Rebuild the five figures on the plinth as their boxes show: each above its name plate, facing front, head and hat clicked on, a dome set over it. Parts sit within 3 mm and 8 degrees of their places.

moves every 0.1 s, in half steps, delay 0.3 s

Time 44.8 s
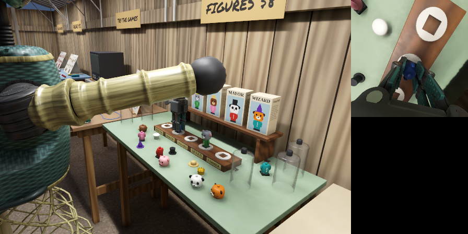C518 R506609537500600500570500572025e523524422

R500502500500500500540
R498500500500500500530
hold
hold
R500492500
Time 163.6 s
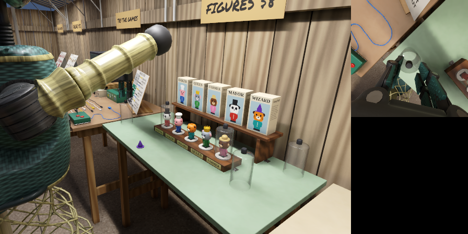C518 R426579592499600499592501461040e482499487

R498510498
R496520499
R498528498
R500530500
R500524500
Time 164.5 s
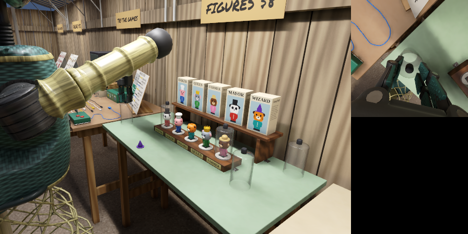C518 R426586591499600499592501461040e483503489

hold
R500498498500502500468
hold
R500500500
hold
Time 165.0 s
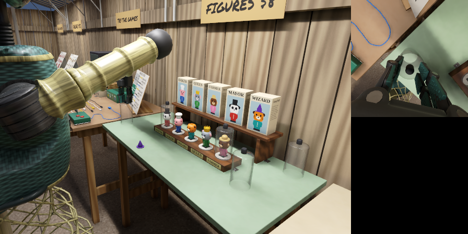C518 R426587591499600499592501460038e483503489

hold
hold
R500492500
R500480500
R507460495500498500500
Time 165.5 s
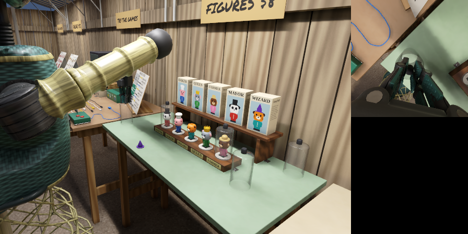C518 R426587591499600499592501460016e483503489

R520438485500496500500
R536426474500496500500
R555428461500494500500
R566434455498492500500
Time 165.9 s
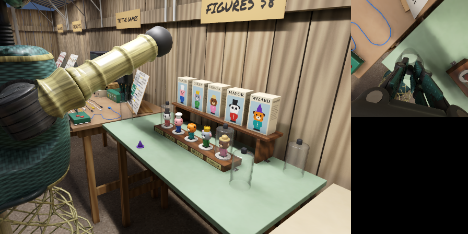C518 R428579590499600499592501461016e484499485

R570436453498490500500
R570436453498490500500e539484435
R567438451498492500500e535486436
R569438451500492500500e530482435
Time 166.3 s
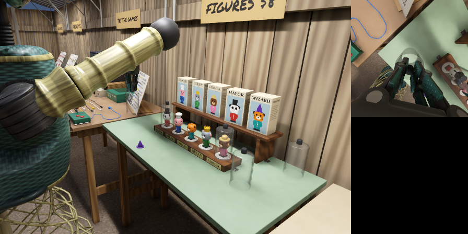C518 R444562579499600500595501468016e492492472

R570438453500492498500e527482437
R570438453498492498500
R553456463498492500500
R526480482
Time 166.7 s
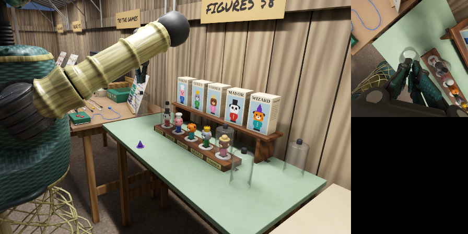C518 R457549570499600500596501473007e499489457

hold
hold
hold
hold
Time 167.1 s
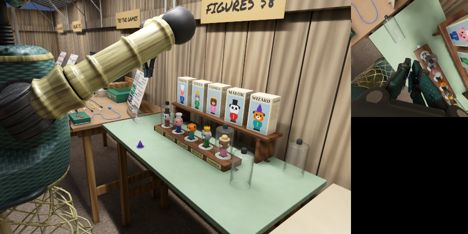C518 R464544565499600499597501476007e502488451

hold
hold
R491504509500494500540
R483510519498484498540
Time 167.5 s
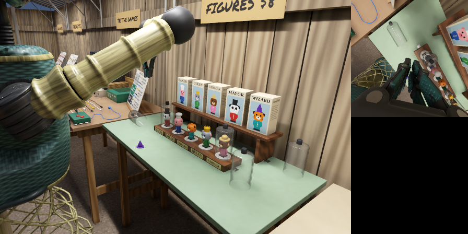C518 R464544565499600499597501476007e502488451

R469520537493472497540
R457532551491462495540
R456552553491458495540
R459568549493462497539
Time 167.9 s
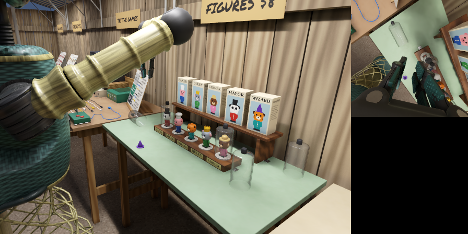C518 R461546569500600497599499488048e499489458

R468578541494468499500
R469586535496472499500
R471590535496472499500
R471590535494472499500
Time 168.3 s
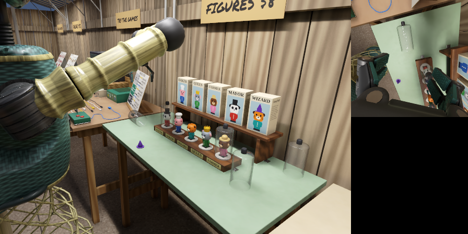C518 R452560580504600491599498517100e493497473

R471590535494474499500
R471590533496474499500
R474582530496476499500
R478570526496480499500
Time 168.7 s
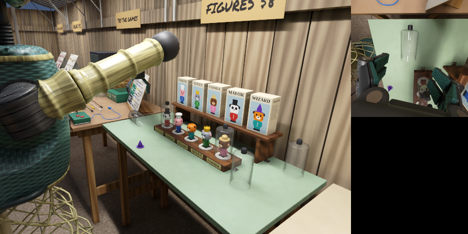C518 R445580588507599487593499537100e488508486

R483552519498484500500
R490530512498490500500
R497512505
hold
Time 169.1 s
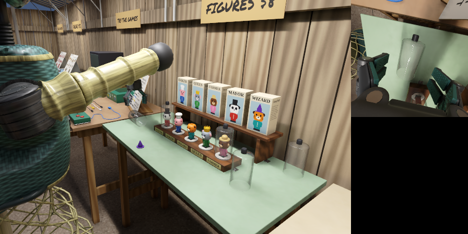C518 R440596594509598485585500552100e483517494

R500500500502500500500
hold
hold
hold
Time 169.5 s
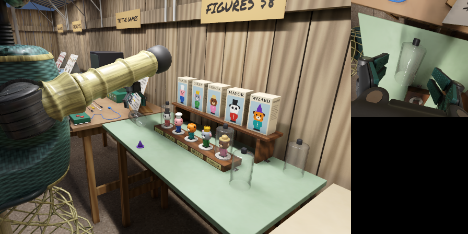C518 R440597595510598485584500553100e483518496

R503510495
R508524489
R508544489
R505560493
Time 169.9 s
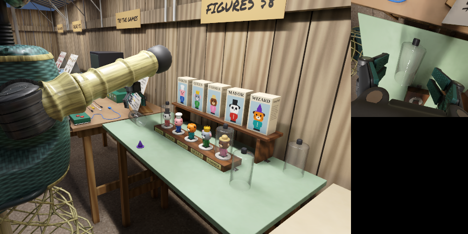C518 R440598594510598485585500553100e483518495

R502568498e507544505
R502568498
R500554498
R498536500
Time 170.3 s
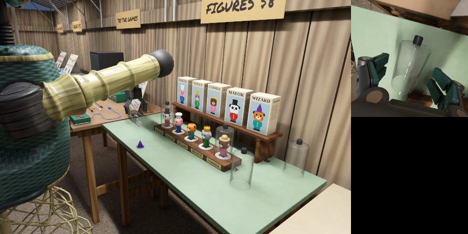C518 R442610592510598485585500553100e485525495

R498518500
hold
hold
hold
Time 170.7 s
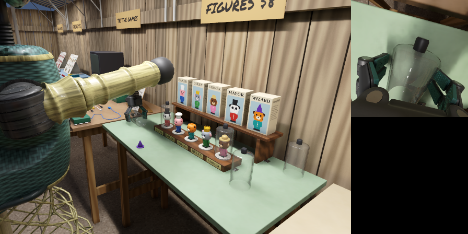C518 R442619592510598485585500553100e485530496

R500498500500500500464
hold
hold
hold
hold
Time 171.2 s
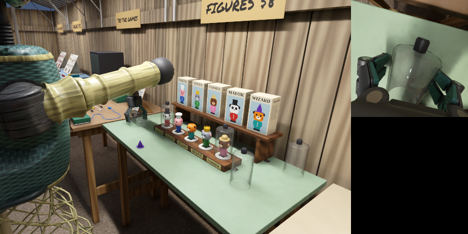C518 R442619592510598485585500553096e485530496

hold
hold
R500488500
R500474500502500500500
R498456498510502500500
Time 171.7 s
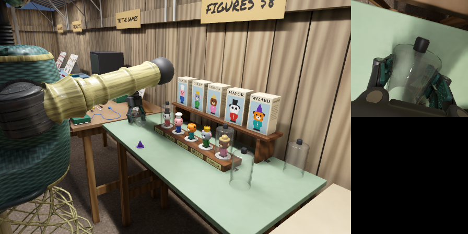C518 R442619592510598485585500553073e485530496

R498448498519506503500
R498460498531508505500
R496480499540508508500
R496486499542510510500
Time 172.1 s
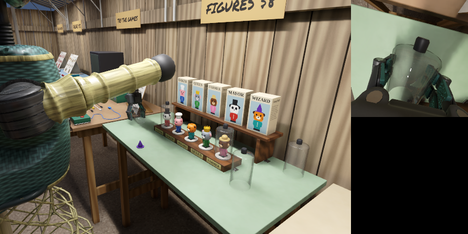C518 R441610592508600495586495551073e488525492

R496486499542510512500
R496488499542510512500
R496488499544510511500
R496488499542508512500e545526438
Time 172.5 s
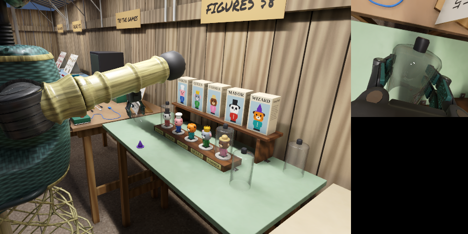C518 R440607592502596526590487541073e499523479

R495488497543508514500e543540441
R495490497543508516500e541552441
R495488497543508516500e539566441
R493488497543508516500e536590444
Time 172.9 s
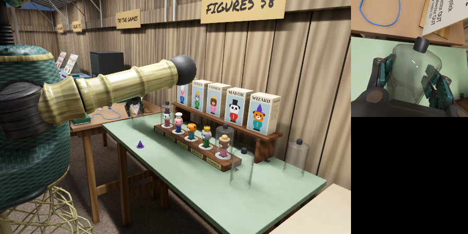C518 R440604592498585552594484531073e508528466

R493488497543506516500e532610444
R496490499543506516500
R496490499543506516500
R495490497543504518500
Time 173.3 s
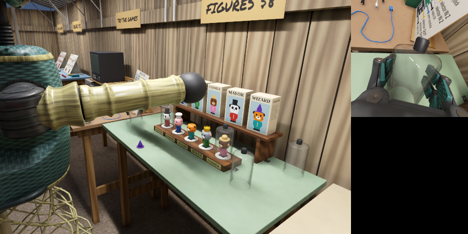C518 R438601591492564576597487521073e516546454

R495492497543504518500e491654443
R497504496539502516500e480650446
R497516496534502513500e471640454
R498526498524502508500e473606468
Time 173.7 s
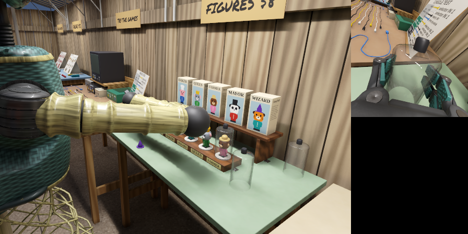C518 R437598591488533594599496514073e517576443

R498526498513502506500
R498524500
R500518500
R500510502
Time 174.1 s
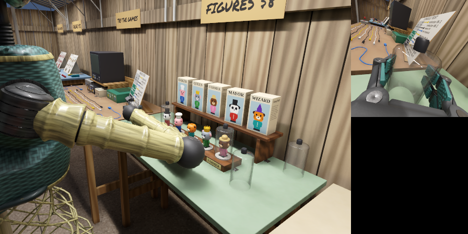C518 R437603590488518598599500512073e512598435

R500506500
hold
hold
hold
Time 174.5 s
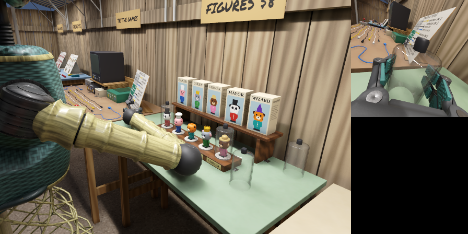C518 R437605590488518598599500512071e511601434

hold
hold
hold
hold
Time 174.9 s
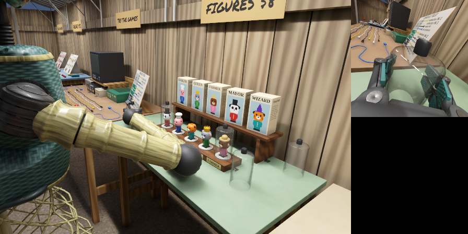C518 R437605590488518598599500512071e511601434

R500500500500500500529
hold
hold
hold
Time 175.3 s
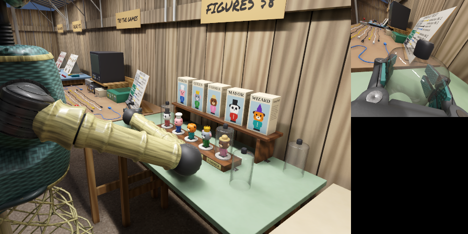C518 R437605590488518598599500512072e511601434

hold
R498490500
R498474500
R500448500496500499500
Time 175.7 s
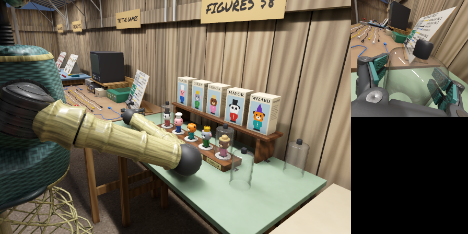C518 R437605590488518598599500512100e511601434

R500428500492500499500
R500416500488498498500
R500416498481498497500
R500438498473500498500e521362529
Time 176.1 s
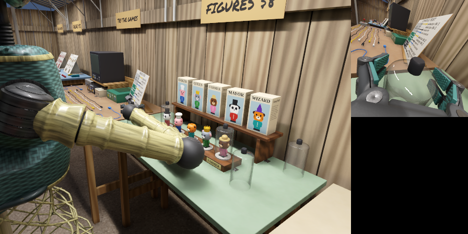C518 R437593590488522597599500512100e515589437

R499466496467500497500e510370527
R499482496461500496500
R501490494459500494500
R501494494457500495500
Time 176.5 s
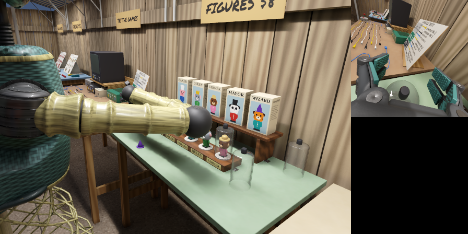C518 R437581589488542590599501513100e520560443

R501494494457500495500e473374537
R501494496457500495500
R499494494455500495500
R499494494457500495500
